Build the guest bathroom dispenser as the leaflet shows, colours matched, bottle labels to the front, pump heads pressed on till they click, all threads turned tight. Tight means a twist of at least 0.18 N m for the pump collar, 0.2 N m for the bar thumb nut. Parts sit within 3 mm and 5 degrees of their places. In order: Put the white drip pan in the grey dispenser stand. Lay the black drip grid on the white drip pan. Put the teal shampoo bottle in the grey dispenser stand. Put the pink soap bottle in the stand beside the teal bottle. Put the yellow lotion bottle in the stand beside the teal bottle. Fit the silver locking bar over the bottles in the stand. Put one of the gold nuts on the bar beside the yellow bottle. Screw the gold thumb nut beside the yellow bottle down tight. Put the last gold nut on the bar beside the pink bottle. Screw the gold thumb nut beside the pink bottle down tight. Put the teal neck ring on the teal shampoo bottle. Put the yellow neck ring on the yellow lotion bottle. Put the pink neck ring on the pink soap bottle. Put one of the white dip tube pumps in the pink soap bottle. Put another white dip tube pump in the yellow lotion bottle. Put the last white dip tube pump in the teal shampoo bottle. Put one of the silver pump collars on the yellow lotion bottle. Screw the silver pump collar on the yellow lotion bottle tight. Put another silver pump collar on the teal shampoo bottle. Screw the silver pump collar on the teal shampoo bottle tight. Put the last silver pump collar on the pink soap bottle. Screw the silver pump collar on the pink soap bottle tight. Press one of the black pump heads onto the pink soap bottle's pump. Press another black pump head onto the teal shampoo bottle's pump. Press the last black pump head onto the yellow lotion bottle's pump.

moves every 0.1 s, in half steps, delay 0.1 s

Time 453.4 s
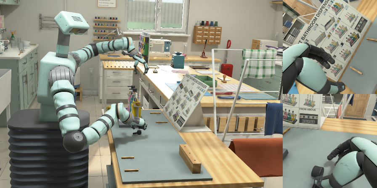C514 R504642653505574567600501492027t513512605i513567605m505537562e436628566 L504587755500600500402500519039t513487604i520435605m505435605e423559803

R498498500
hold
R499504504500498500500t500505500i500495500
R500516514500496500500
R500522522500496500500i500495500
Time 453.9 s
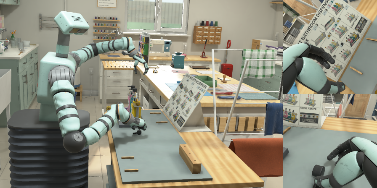C514 R504644654504574567600501493024t513514605i513564605m505537562e436629567 L504587755500600500402500519039t513487604i520435605m505435605e423559803

R500522524t500504500i500495500
R499518518t500504500i500495500
Rt500505500i500494500
R498500500t500505500i500494500
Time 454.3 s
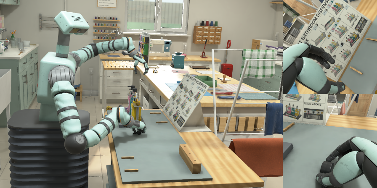C514 R504648658504574567600501494015t513519605i513558606m505536562e436632571 L504587755500600500402500519039t513487604i520435605m505435605e423559803

Rt500505500i500494500
Rt500505500i500494500
Rt500502499i500497499
Rt500506498i501494498m500500499
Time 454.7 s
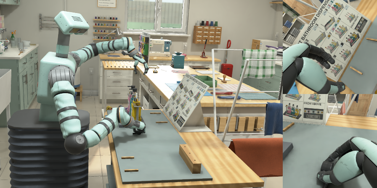C514 R504648658504574567600501494011t513522605i513554606m505536562e436632571 L504587755500600500402500519039t513487604i520435605m505435605e423559803

Rt500509497i501491497m500500497
hold
Rm500500497
R498490500m500500497
R498476498
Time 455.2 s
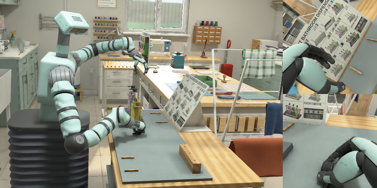C514 R504648658504574567600501494010t513523604i513553605m505537559e436632571 L504587755500600500402500519039t513487604i520435605m505435605e423559803

R498466498
R498464498m500500497
R500470500
R500484500500498500500
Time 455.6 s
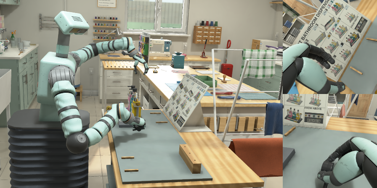C514 R504643658504574567600501494010t513523604i513553605m505537557e438631571 L504587755500600500402500519039t513487604i520435605m505435605e423559803

Rm500500498
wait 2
Rm500501499
hold
R498498500
hold
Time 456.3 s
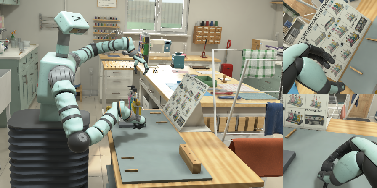C514 R504641658503574567600501495010t513523604i513553605m506538553e440630571 L504587755500600500402500519039t513487604i520435605m505435605e423559803

hold
R498496500489498496500
R498496500481498493500e525492504
R498494502474496492500
R498496502470494491500
